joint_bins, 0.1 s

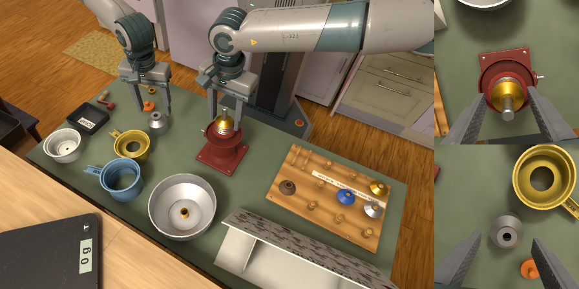R joints 93 39 -98 111 -90 83 -128, 562 -172 91, 0 0 -100, 35 -94 0, 76. L joints 110 23 -109 110 104 -74 82, 539 62 157, 0 0 -100, 1 -100 0, 63. Torso joints 536. Base. Camera 970 275 716, -51 -28 -82, -50 87 2

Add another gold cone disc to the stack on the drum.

128 128 128 128 128 128 128 152 128 128 128 128 128 128 128 124 128 128 128 128
